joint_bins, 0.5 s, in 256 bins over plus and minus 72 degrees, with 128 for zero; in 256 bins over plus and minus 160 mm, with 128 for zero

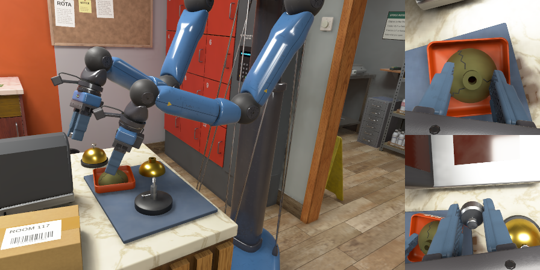R joints -8 23 95 0 -94 -164, 637 -140 129, 40 5 -91, -12 -99 -11, 28. L joints -22 21 86 6 -85 163, 593 -21 63, 30 -24 -92, -63 -77 0, 46. Torso joints 711. Base. Camera 1002 669 442, -70 -63 -33, -68 73 6

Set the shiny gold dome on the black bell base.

128 128 128 128 128 128 47 126 114 157 129 113 128 135 128 128 128 128
